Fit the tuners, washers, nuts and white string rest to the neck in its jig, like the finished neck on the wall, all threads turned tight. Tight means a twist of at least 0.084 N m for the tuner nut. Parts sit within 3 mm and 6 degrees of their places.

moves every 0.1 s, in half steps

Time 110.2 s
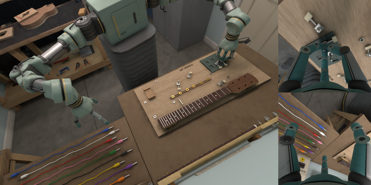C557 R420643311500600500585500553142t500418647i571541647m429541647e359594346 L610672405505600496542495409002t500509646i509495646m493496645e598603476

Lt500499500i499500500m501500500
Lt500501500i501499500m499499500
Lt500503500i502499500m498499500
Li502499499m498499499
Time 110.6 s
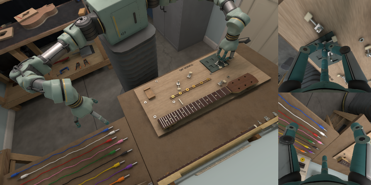C557 R420643311500600500585500553142t500418647i571541647m429541647e359594346 L610672405505600496542495409006t500511646i510494646m491495646e598603476

hold
Li501499500m498499500
Lt500501500i501499501m498498501
L498488502t500504500i503498501m496497501
L498470502
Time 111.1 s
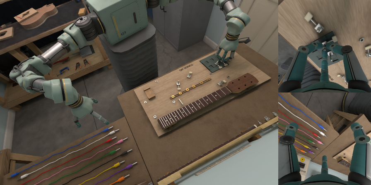C557 R420643311500600500585500553142t500418647i571541647m429541647e359594346 L610671405505600497542495409013t500515646i513492646m488493646e598603477

L510452503500506502500
L528444507502520504500
L547452512504532506500i501500500
L563470515506540506500
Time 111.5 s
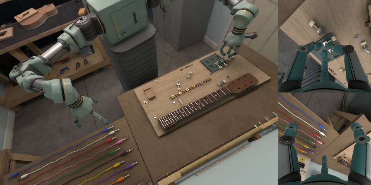C557 R420643311500600500585500553142t500418647i571541647m429541647e359594346 L616663406502600497531497405017t500517646i514492647m486492646e598599477

L561492513506538504500m499500500
L546508510506530502500
L524512507504520502500
hold
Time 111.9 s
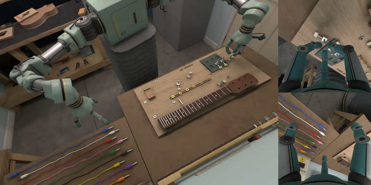C557 R420643311500600500585500553142t500418647i571541647m429541647e359594346 L623664407500600500514500401018t500517646i515492647m485492646e598598474

hold
L500498502
hold
hold
L498510502498502500500
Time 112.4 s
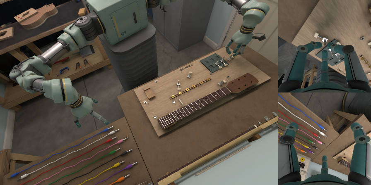C557 R420643311500600500585500553142t500418647i571541647m429541647e359594346 L623664407500600500513500401018t500517646i515492647m485492646e598598473

L498522502498504500500
L498532504
L498532502500504498500
L498528502
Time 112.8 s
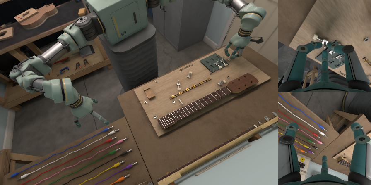C557 R420643311500600500585500553142t500418647i571541647m429541647e359594346 L623670407500600500511500401018t500517646i515492647m485492646e598600473

L498522502
L498512502500500500500
Lt500497500i496502500m503501500
L498500502t500496500m504502500
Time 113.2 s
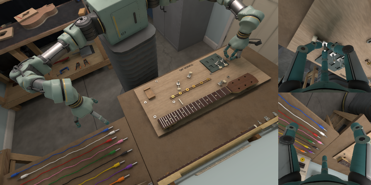C557 R420643311500600500585500553142t500418647i571541647m429541647e359594346 L623672407500600500511500401015t500515646i513492647m486492646e598602473

Li496503500
Lt500496500i495503500m504502500
Lt500496500i495503500m504502500
Lt500496501i495503500
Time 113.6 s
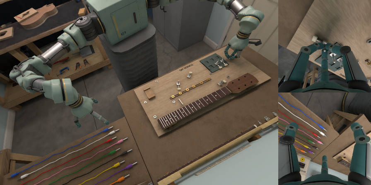C557 R420643311500600500585500553142t500418647i571541647m429541647e359594346 L623672407500600500511500401006t500511647i509495647m490494647e598602473

Lt500501500i499500499m504502500
Lt500498499i496502498m502501499
Lt500495497i492505495m506504496
Lt500493497m506504496
Lt500495498i494504497m505503497
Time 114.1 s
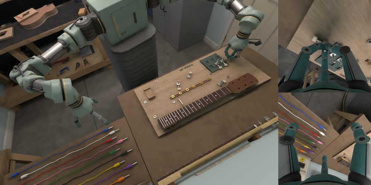C557 R420643311500600500585500553142t500418647i571541647m429541647e359594346 L623672408500600500511500401004t500510647i508496647m491495646e598602473

hold
hold
L500470502
L498442502500498500500
L492414502498486496500
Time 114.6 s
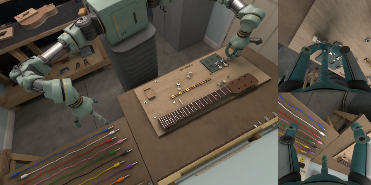C557 R420643311500600500585500553142t500418647i571541647m429541647e359594346 L623669408500600500511500401004t500511647i508496647m491495646e598600473

L482410503498470494500
L462432504499444488500
L446462503501424484500
L432488503503410480500t500495497i493504496
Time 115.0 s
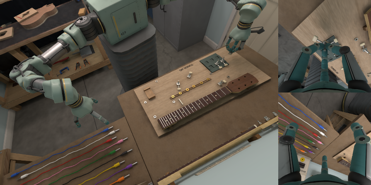C557 R420643311500600500585500553142t500418647i571541647m429541647e359594346 L618657408506600500537498407004t500510647i508496647m491495646e598596477

L430496502505406480500t500494496i492505495m506504496
L428498500507404480500m507504496
L430498500509404482500t500494497
L430500500511404485500
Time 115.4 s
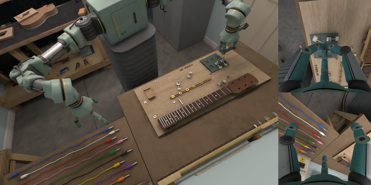C557 R420643311500600500585500553142t500418647i571541647m429541647e359594346 L607657408515598510580493440003t500510646i507496647m491495646e598597473

L434504503513406485500
L446524503513422489500
L464548502510442493500
L482560503506466496500
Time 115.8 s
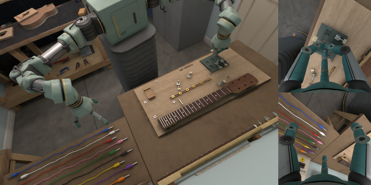C557 R420643311500600500585500553142t500418647i571541647m429541647e359594346 L597660409515596524598489484003t500510646i507496647m491495646e597599465

L492554502t500496498i495504497m504503497
L498534502
hold
Lt500495498m505503498
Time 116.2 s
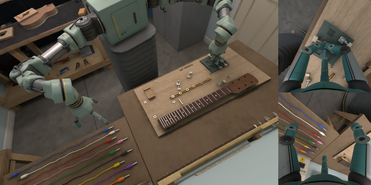C557 R420643311500600500585500553142t500418647i571541647m429541647e359594346 L596668409514595527599489490004t500511646i508496647m491495646e597604463

hold
hold
hold
hold
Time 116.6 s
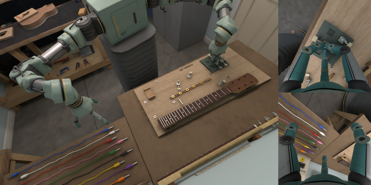C557 R420643311500600500585500553142t500418647i571541647m429541647e359594346 L596668409514596526599489490004t500511646i508496647m491495646e597604463

L498506502512502501500t500492496i492506495m509505495
L498512500520506499500t500491496i490507494m510506494
L498514500520506499500t500491495i490507493
L498508498
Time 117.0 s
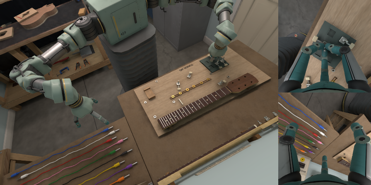C557 R420643311500600500585500553142t500418647i571541647m429541647e359594346 L596670409515593535599489487003t500510646i507496646m492495646e596604458

L494504500m510506494
L492500498
L494498498498500502500
L498496496496500502500
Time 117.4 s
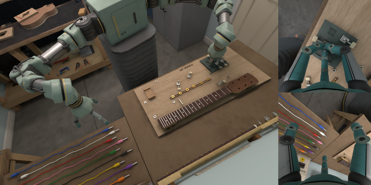C557 R420643311500600500585500553142t500418647i571541647m429541647e359594346 L595670408514593535599490487003t500510646i507496646m492495646e596604457

L502496500488500505500
L504498506482500507500
L503498512478500509500
L503498512478500509500
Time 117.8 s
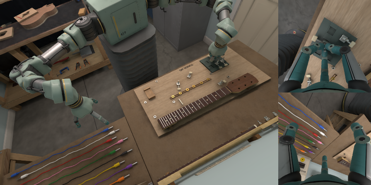C557 R420643311500600500585500553142t500418647i571541647m429541647e359594346 L596670408511596526599493487003t500510646i507496646m492495646e597605462

L503500512476500509500
L503502512476500509500
L503502512476500509500
L503502512478500509500
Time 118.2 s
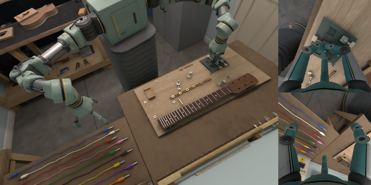C557 R420643311500600500585500553142t500418647i571541647m429541647e359594346 L596671410505599512599496488003t500510646i507496646m492495646e597608472

L503502510484500507500
L502502508
hold
hold
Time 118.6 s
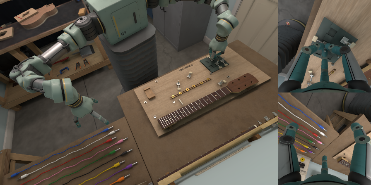C557 R420643311500600500585500553142t500418647i571541647m429541647e359594346 L596671410503600506599498488003t500510646i508496646m492495646e597609477

L500500502
Lt500490495i489507494m510508493
Lt500489495i488508493m512509492
Lt500491496i490506494m510507494
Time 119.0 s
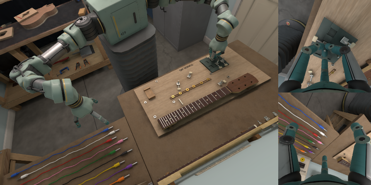C557 R420643311500600500585500553142t500418647i571541647m429541647e359594346 L597672410503600507599498488003t500510646i508496646m492496646e597609477

Lt500497498i496502498m503502498
Lt500501500i501500500m499499500
Lt500502500i502499500m498499500
Lt500503500i503498500m497498500
hold
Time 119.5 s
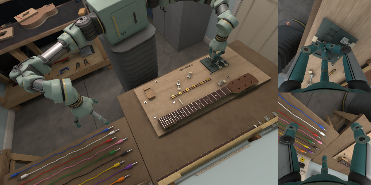C557 R420643311500600500585500553142t500418647i571541647m429541647e359594346 L597672410503600507599498488007t500513646i510495647m490494646e597609477

hold
Li502498500
L498494502t500503500i504498500m497498501
L500474502
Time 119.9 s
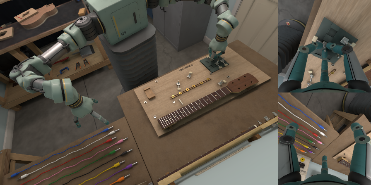C557 R420643311500600500585500553142t500418647i571541647m429541647e359594346 L596672410503600507599498488014t500515646i513493647m487493646e597609477

L496452500500502500500i503498500
L473442485498518500500i501499500
L444450467498538502500
L417470448498554502500
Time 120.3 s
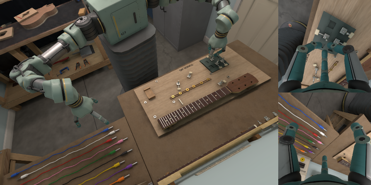C557 R420643311500600500585500553142t500418647i571541647m429541647e359594346 L591663407503600505597498476017t500517646i515492647m486492647e598605475

L403484437498562502500
L397494433496564504500
L395496433496566504500
L395498433496566506500
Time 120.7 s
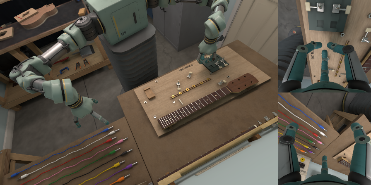C557 R420643311500600500585500553142t500418647i571541647m429541647e359594346 L574662395503600502581499441018t500517646i515492647m486492647e597605462

L397498435498566506500
L403498437498562506500
L413500443498556504500
L434506459498542504500
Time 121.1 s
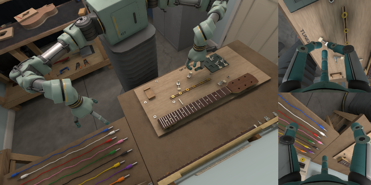C557 R420643311500600500585500553142t500418647i571541647m429541647e359594346 L558663384501600501555500416018t500517646i515492647m486492647e593606447

L457512474498528502500
L480510491498514502500
hold
L500500504
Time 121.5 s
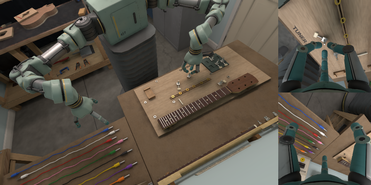C557 R420643311500600500585500553142t500418647i571541647m429541647e359594346 L554664382500600500547500412018t500517646i515492647m486492647e591607442

L500498502500500500500
L500498502
L500500502
L502510502500496500500
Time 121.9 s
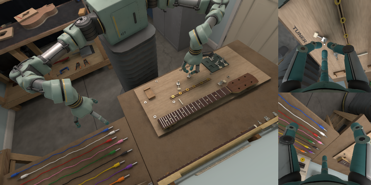C557 R420643311500600500585500553142t500418647i571541647m429541647e359594346 L553664382500600500547500412018t500517646i515492647m486492647e591607441

L504522504500492500500
L504530504
L502532502
L502528502
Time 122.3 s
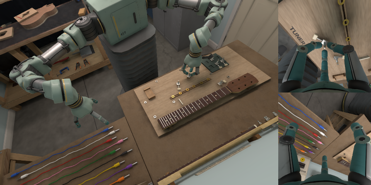C557 R420643311500600500585500553142t500418647i571541647m429541647e359594346 L554670382500600500550500413018t500517646i515492647m486492647e590610442

L500522502
L500512502
L500506502t500497500i496502500m504502500
Lt500496500
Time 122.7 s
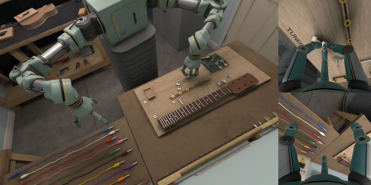C557 R420643311500600500585500553142t500418647i571541647m429541647e359594346 L554672382500600500550500413015t500515646i513492647m487492647e590612442

Lt500496500i495502500m505503500
Lt500496501i495503500m505503500
Lt500496501i495503500m505503500
Lt500495500i495503500m503502500
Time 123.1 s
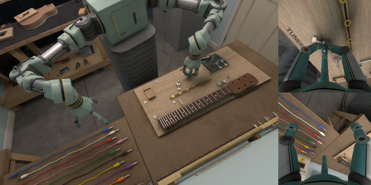C557 R420643311500600500585500553142t500418647i571541647m429541647e359594346 L554672382500600500550500413005t500511647i509495647m491495648e590612442

Lt500498499i498501499m503501499
Lt500495497i494504496m507504496
Lt500493495i491505493m510506493
Lt500493496i491505494
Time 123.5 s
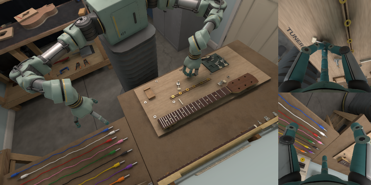C557 R420643311500600500585500553142t500418647i571541647m429541647e359594346 L554672382500600500550500413003t500510646i508495647m492496647e590612442

hold
Lm509504495
hold
hold
